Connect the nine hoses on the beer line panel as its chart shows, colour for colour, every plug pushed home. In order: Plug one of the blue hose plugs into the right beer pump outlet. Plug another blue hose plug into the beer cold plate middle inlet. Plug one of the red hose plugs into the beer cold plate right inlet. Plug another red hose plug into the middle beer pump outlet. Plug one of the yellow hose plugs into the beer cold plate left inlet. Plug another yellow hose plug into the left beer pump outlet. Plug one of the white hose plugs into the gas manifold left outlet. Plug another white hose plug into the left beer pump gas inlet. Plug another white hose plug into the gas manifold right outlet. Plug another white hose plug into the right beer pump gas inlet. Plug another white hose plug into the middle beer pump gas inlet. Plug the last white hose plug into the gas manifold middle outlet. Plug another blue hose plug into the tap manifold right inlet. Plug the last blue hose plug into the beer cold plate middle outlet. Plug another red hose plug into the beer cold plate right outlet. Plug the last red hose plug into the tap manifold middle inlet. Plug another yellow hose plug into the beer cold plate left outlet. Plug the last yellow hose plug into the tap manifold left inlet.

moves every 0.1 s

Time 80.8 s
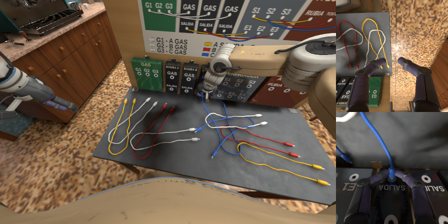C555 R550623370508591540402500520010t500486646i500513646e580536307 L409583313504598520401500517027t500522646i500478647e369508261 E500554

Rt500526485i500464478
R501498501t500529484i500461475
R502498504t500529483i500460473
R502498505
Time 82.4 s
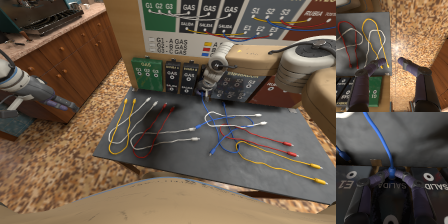C555 R551623374508592538402500520009t500487646i500513646e576537308 L409583314504598520401500517027t500522646i500478647e370508263 E500554

R502497502t500523488i500468482
R501497499t500508497i500488496e502495500
Rt500499500i500501500
R501496499t500497500i500503500
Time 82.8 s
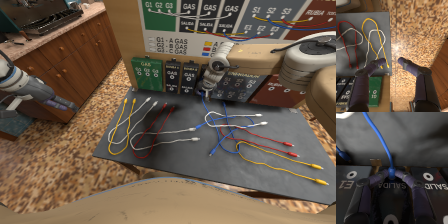C555 R551623372508592539402500520012t500485646i500514646e577535307 L409583313504598520401500517027t500522646i500478647e369508261 E500554

R501490494t500496500i500505500
R499484488t500493500i500507500
R499480484i500505500
R499481484
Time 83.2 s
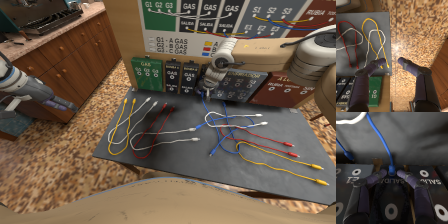C555 R550618369508591540402500520025t500479646i500520646e580531306 L409583313504598520401500517027t500522646i500478647e369508261 E500554

R500486489t500499500
R500493495
hold
hold
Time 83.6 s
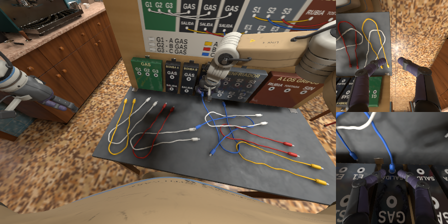C555 R550614366508591540402500520027t500478646i500521646e582529306 L409583313504598520401500517027t500522646i500478647e369508261 E500554

R501499498
hold
R502499498
R511500497501498500500
R522501495503496500500
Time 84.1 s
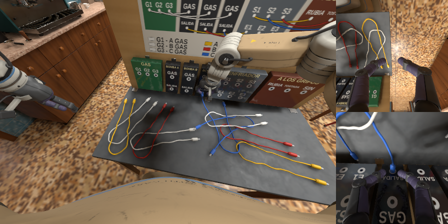C555 R552614366508591540402500519027t500478646i500521646e584529306 L409583313504598520401500517027t500522646i500478647e369508261 E500554

R535503493505495499500
R544504491506493499500
R550504490506492499500e551501478
R551505489506492500500e550502474
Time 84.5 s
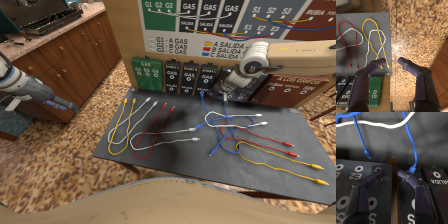C555 R568616363505588548400500510027t500478646i500521646e603529299 L409583313504598520401500517027t500522646i500478647e369508261 E500554

R552509490507491500500
R548514492507492500500
R536521495505494500500
R521525498503496500500
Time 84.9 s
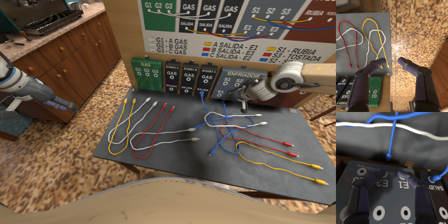C555 R587623361500583556400500499027t500478646i500521646e620535287 L409583313504598520401500517027t500522646i500478647e369508261 E500554

R508520500502498500500
R502512500e503514498
R500504500
R500501499
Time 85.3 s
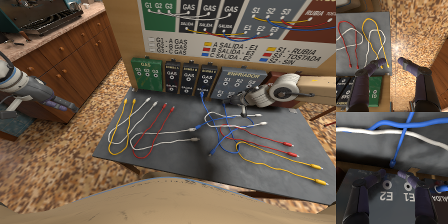C555 R590629361499582557400500497027t500478646i500521646e622540286 L409583313504598520401500517027t500522646i500478647e369508261 E500554

hold
hold
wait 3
R499498499
hold
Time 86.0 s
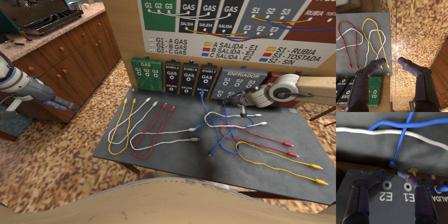C555 R589629361499582557400500497027t500478646i500521646e622540286 L409583313504598520401500517027t500522646i500478647e369508261 E500554

hold
hold
R499506502501504501500
R497513505501508501500
R498519506500507500500
